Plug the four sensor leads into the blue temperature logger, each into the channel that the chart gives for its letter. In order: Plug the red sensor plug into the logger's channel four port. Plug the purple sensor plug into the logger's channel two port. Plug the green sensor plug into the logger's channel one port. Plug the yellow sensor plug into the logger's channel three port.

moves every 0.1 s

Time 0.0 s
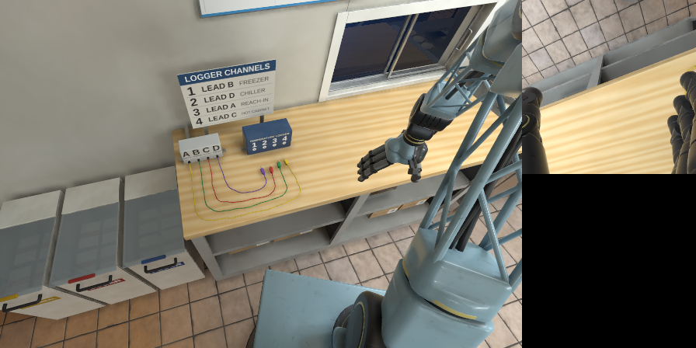C555 R609682381500600501401500517152t500408676i530590678m500590678r470590678e578521318

hold
Ri500503499r500503499
Ri500513494r500513494
Ri500520490r500520490
Ri500528483r500528483
Ri500522485r500522485
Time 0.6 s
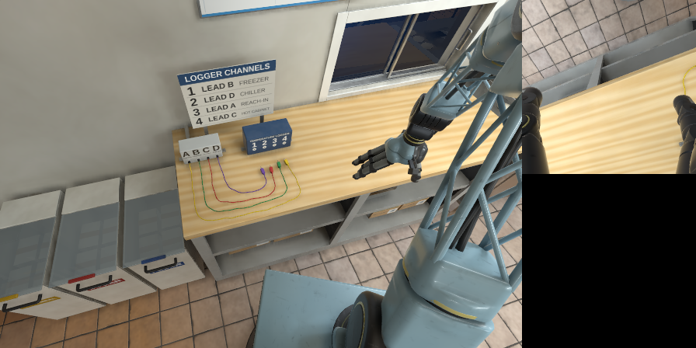C555 R609682381500600501401500517152t500407676i530615665m500590678r470615665e578521318

Ri500512490r500512490
Ri500506494r500506494
Ri500504496r500504496
Ri500505495r500505495
R494503503501499500500t500504500m500497500
R486509508503498500500t500507500m500493500
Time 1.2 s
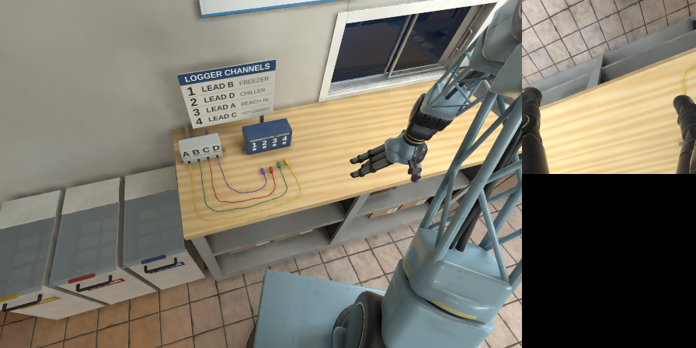C555 R609682382500600501401500516152t500408676i530620661m500589678r470620661e578521319

R477515512504497501500t500510500m500490500
R472518515505497501500t500511500m500490500
R470519516506496501500t500510499m500490499
R469519516507496501500t500508499m500490499
R469519517507496501500t500506499m500489499
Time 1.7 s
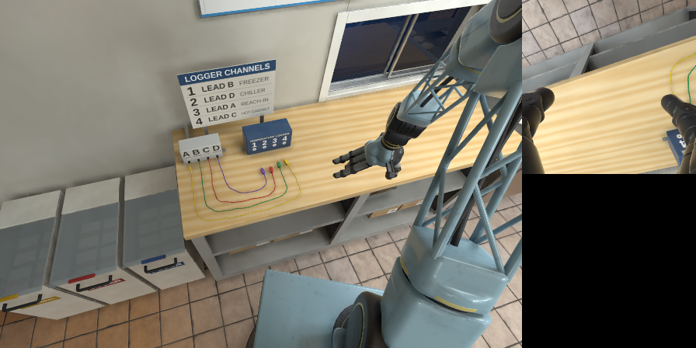C555 R595691389499600510401498510126t500423676i530619662m500573678r470619662e577525324

R469519517507496501500t500506500m500489500
R469519517506496501500t500507500m500489500
R469519516507496501500t500508500m500489500
R470519516507496501500t500508500m500489500
R469519517507496501500t500509500m500489500
